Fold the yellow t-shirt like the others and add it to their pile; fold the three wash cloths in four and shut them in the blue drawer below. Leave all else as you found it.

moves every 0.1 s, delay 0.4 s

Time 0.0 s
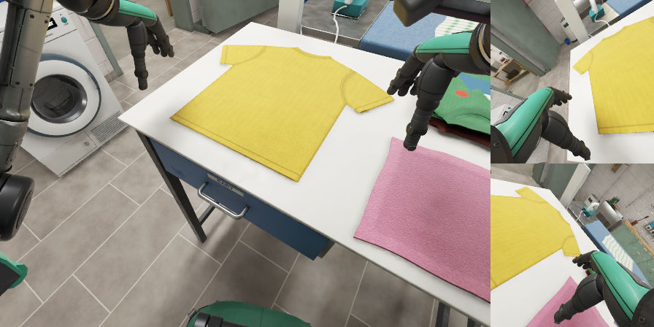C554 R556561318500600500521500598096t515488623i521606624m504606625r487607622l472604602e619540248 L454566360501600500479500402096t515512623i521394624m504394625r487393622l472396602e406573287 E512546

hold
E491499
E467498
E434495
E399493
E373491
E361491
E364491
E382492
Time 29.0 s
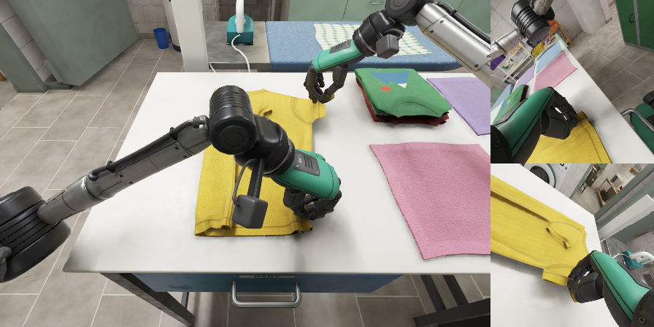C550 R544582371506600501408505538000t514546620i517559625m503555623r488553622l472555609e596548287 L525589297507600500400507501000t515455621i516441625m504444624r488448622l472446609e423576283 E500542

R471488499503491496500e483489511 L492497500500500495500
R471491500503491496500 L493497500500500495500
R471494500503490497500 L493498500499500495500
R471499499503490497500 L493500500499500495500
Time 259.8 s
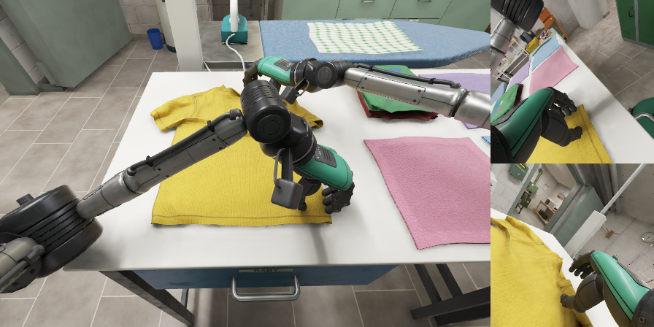C550 R506589387465587535438450561047t515516625i521578626m504578626r487578622l472580610e590545291 L532593303500600500400500499031t515476624i521430626m504430625r487430621l472428609e433578285 E500542

R500499503 L499502500
R499500506
R499500509 Lm499499501
R500500512
R499500513 Li501500500
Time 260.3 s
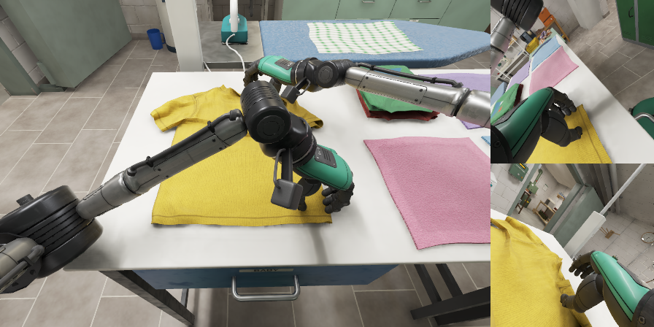C550 R507588387465587535438450561047t515516625i521578626m504578626r487578622l472580610e591544291 L532593303500600500400500499031t515476624i521430625m504430625r487430621l472428609e433578285 E500542

R499500514 Lt501501500m500499500
R499500515
R500500515
R500500515
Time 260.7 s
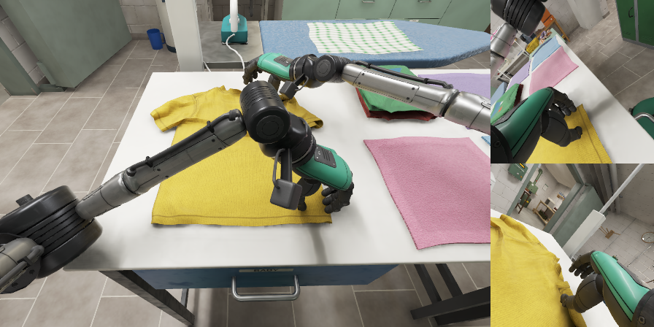C550 R506588391465587535438450561047t515516625i521578626m504578626r487578622l472580610e587548293 L532593303500600500400500499031t515476624i521430625m504430625r487430621l472428609e433578285 E500542

R499499514
R499499514
R500499514 Li500501499
R500500513
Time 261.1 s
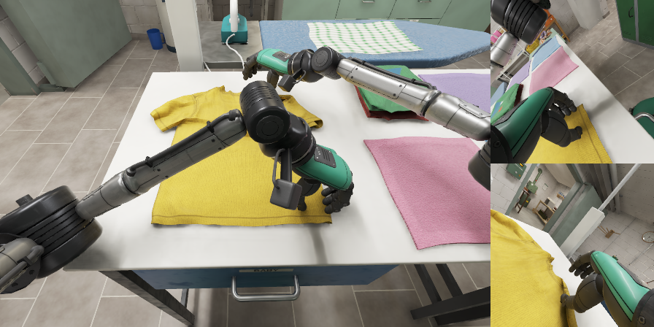C550 R506588397464587535438450561047t515516625i521578626m504578626r487578622l472580610e582550294 L532593303500600500400500499031t515476624i521430625m504430625r487430621l472428609e433578285 E500542

R500500513
R500500513 Li500500501
R500500514
R500500514
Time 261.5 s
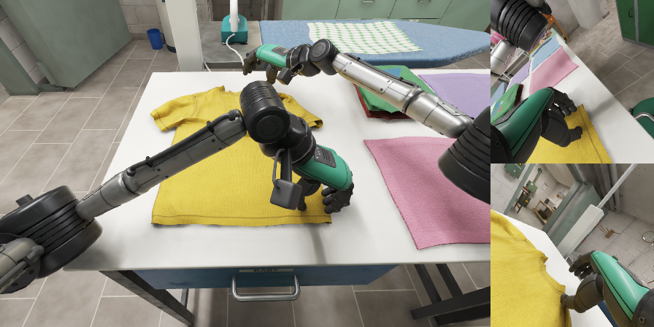C550 R506588403464587535438450561047t515516625i521578626m504578626r487578622l472580610e573552297 L532593303500600500400500499031t515476624i521431625m504430625r487430621l472428609e433578285 E500542

R500499513 Li500499500
R500499510
R500499506
R500501503e477490501 Li499499500
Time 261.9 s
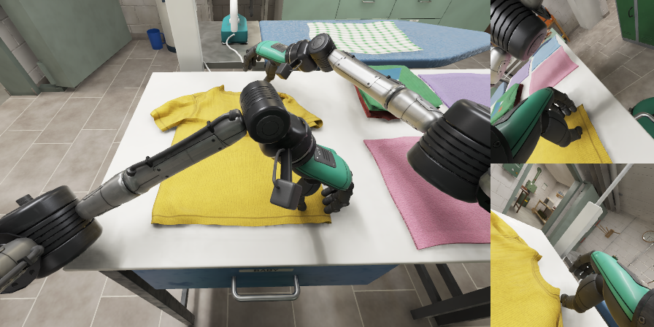C550 R506588408464587535438450561047t515516625i521578626m504578626r487578622l472580610e565552298 L532593303500600500400500499031t515476624i521431625m504430625r487430621l472428609e433578285 E500542

Re485493500 Lt500501501m500500501
L500502500
hold
hold
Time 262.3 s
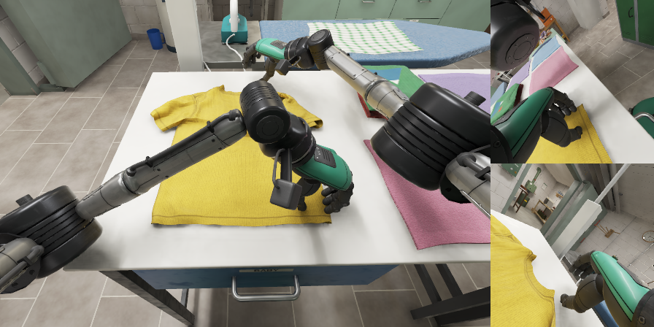C550 R506588411464587535438450561047t515516625i521578626m504578626r487578622l472580610e553548300 L532593303500600500400500499031t515476624i521431625m504430625r487430621l472428609e433578285 E500542

Lt501501500i501500500
hold
R500498500
R500495500e494494501
R501491501e506499500
R501489498e531510500
R502490496e538513499
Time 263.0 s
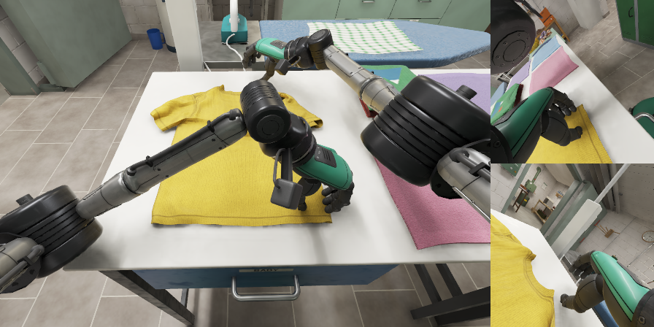C550 R506589411465587535438450561047t515516625i521578626m504578626r487578622l472580610e549546300 L532593303500600500400500499031t515476625i521431625m504431626r487430621l472428609e433578285 E500542

R501490494e530506498
R501487494 Lm500499500
R502486493
R504487491
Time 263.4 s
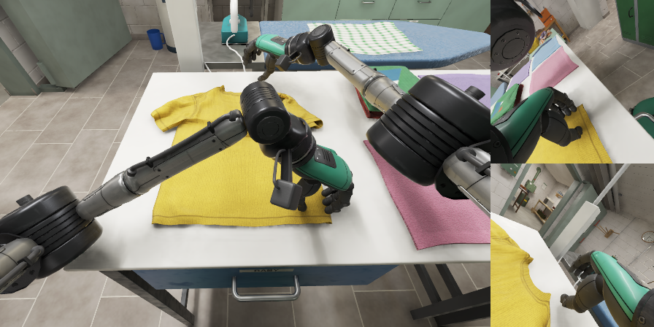C550 R506585412465587535438450561047t515516625i521578626m504578626r487578622l472580610e554547300 L532593303501600500400501499031t515476624i521430625m504430626r487430621l472428609e433578285 E500542

R506489488
R508490486 Lt500501500
R509492485
R510494484
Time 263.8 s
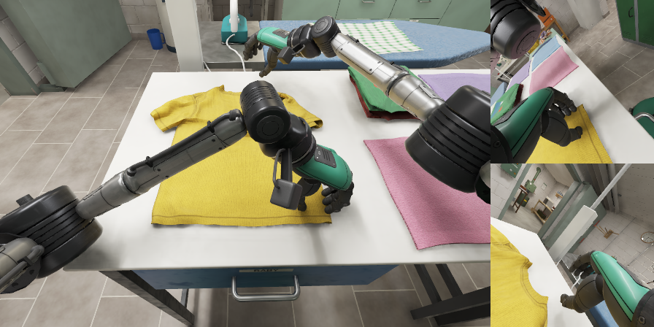C550 R507580409465587535438450561047t515516625i521578626m504578626r487578622l472580610e565548299 L532593303500600500400500499031t515476624i521430625m504430625r487430621l472428609e433578285 E500542

R511497483499499500500 Li499500500
R513499483499498500500
R515500483498497499500
R518500482498495498500e521497490
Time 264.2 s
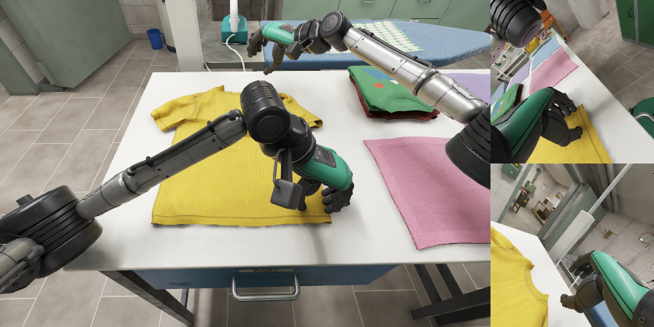C550 R510576403465587535438450561047t515516625i521578626m504578626r487578622l472580610e579547296 L532593303500600500400500499031t515476624i521430625m504430625r487430621l472428609e433578285 E500542

R520499481497494497500
R523499481497492497500t500501500i500499500m500499500r500499500
R524499481496491496500
R525500480496491495500l500499500 Lm501499500
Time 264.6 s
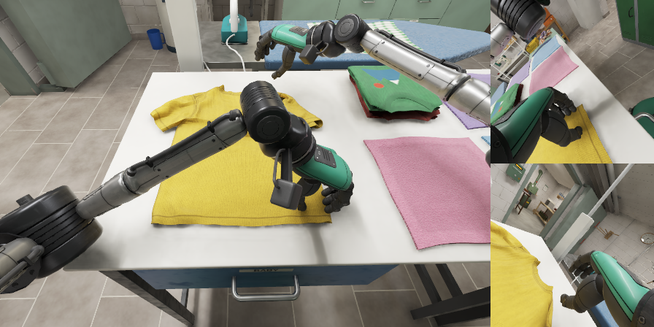C550 R515575396465587534437451560047t515516625i521578626m504578626r487578622l472580610e587548293 L532593303500600500400500499031t515476624i520430625m504430625r487430621l472428609e433578285 E500542

R524499480496490495500 Li501500501
R525500481496490495500
R525499482496490495500
R524500482496490495500t500501500i500499500r500499500
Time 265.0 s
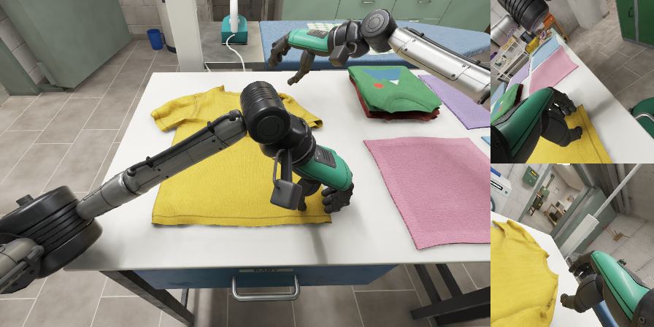C550 R525575387466591525427458554045t515517625i521577626m504577626r487578622l472580610e596547287 L532593303500600500400500499031t515476624i520430625m504430625r487430621l472428609e433578285 E500542

R522499484497491495500 Lt500500501m499500501
R520500486497491495500
R517500487498492495500e505493497 Li500499500
R514500489498493496500m500499500l500499500
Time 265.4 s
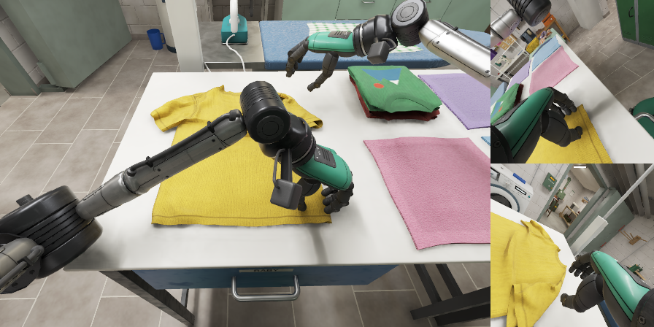C550 R535576380470594518419465547045t515517625i521577626m504577626r487577622l472579610e600546285 L532593303500600500400500499031t515476624i521431626m505430625r487430621l472428609e433578285 E500542

R511499492498495497500 Li500499499
R508500495499497498500 Lt500501499
hold
hold
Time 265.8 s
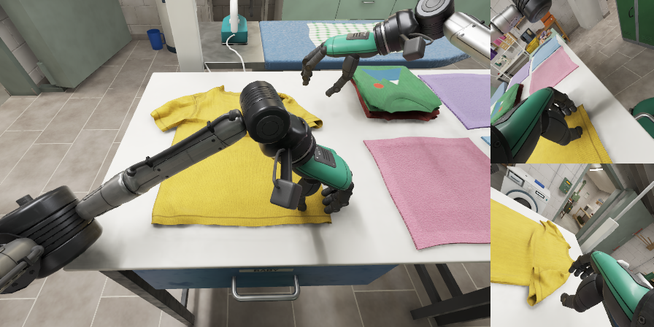C550 R543576373474596511411472537044t515517625i521576626m504577626r487577622l472579610e602545283 L532593303500600500400500499030t515476625i521431626m504430626r487430621l472428609e433578285 E500542

R500500500 Lm500499500
hold
Ri500499500m500499500l500501500
R498500499499499499500t500501500r500499500l500499500 L500500500
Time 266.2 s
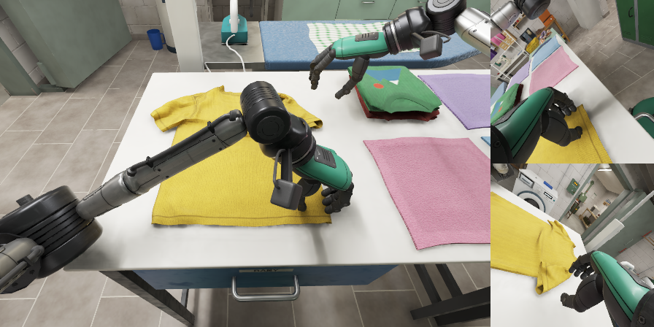C550 R547576371477597509409476533043t515517625i521576626m504576626r487577622l472578610e603544282 L532593303500600500400500499031t515476624i521430625m504430626r487430621l472428609e433578285 E500542

R495502498499497498500i500499500m500498500l500501500 L500498500i500501500
R491504497499495496500t500503500i500498500r500498500l500498500 L501495499
R487506496498493493500t500507499i500496499m500497499r500498500l500497500 L501493499
R483508494498491491500t500502500i500498500r500498500 L502495499
R480511493498490491500m500499500r500499500l500501500 L502498499m500501500
R480512493498490491500t500501500i500499500m500499500r500498500l500499500 L503500499
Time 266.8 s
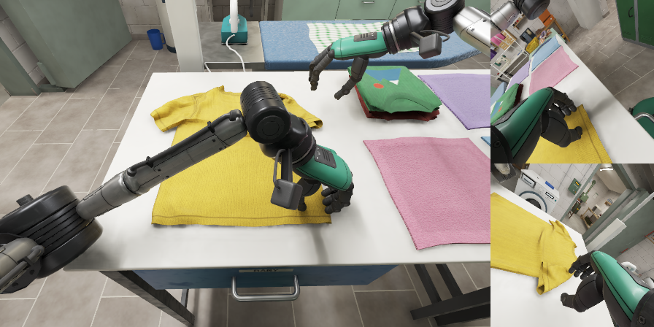C550 R546576370478597507408477531042t515518625i521575626m504575626r487576622l472578610e602543283 L532593303500600500400500499031t515476624i521430625m504430625r487430621l472428609e433578285 E500542

R481512493498490491500t499500500i500499500r500499500l500501500 L504500499i500499501
R484511494499491493500t500503500i500498500r500498500l500497500 L504500499t500498500i499500500r500501500
R488511495499493495500t499500500i500499500r500499500 L503500499t501494499i500503499m500502499
R493511497500495497500 L502501499t500499500i500501500m500501500
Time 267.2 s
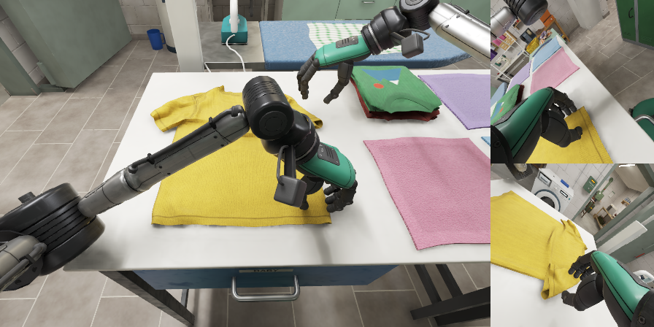C550 R540580368489599503403488520036t515522624i521573625m504572625r487574622l472576610e597542287 L532592303500600500400500499031t515476624i521431625m504430625r487430621l472428609e434577286 E500542

R496511499500497499500t500499500 L501502500m500499500
R498511500500498500500 L500503500
R499511500500498500500e498501501 L500503500m500499500
R499510500 L500503500
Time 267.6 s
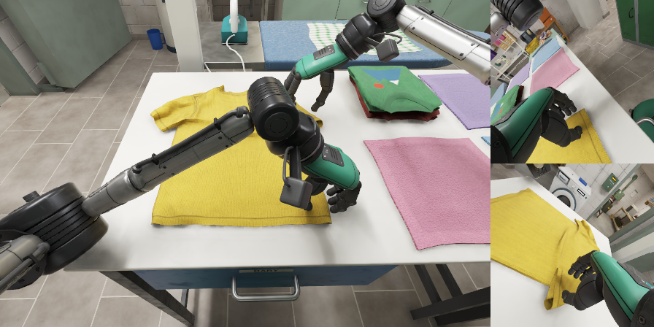C550 R533585365499600500400499507033t515523624i521571625m504572625r487572622l472574610e591543291 L534592302500600500400500499026t515473624i521432625m504432625r487430621l472428609e435577286 E500542

R499509500500499500500 L500503500
R499508500 L500503499
R499506500 L500503499
hold
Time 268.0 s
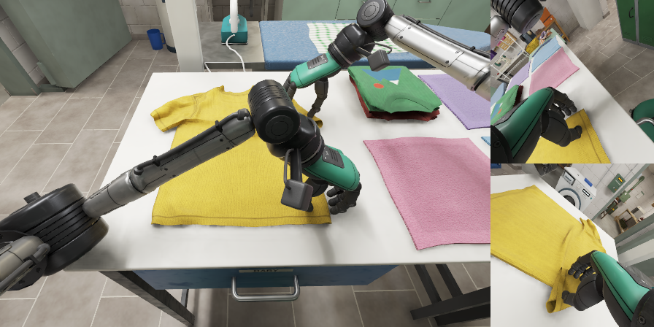C550 R533589365500600500400500504034t515522624i521571625m504572625r487572622l472574610e590544292 L534593302500600500400500499029t515475624i521431625m504430625r487431621l472428609e435578286 E500542

Lt500501501
R500501500t500503500i500498500m500498500r500497500l500498500 Lt501499501i500502500m500503500r500502500l501502500
Rt501510498i500495499r500494500l500494500 L499502500t501495499i500504499m500502499r500506500l501507500
Rt502520495i500490498m500496499 Lt501499500i500501500m500502500r500501500l500502500
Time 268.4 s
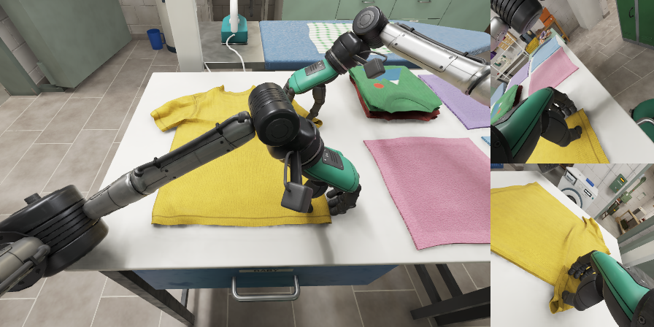C550 R532592365500600500400500503034t515522624i521571625m504571625r487572622l472574610e589545292 L534594302500600500400500499029t515475624i521431625m504430625r487431621l472428609e435578286 E500542

R500501500t502523493i500488497m500494499r500496500l501495500
Rt502520493i500488497m500493498r500497500l501497500 L499502500t500499500i500501500m500502500r501500500l499500500
R499500500m500494499r500496500l500496500 Lt501494499i500504499m500501500r500505500l500505500
R498500500t501512495i499490497m500494498r500496500 L497502500t502482495i500510498m500504499
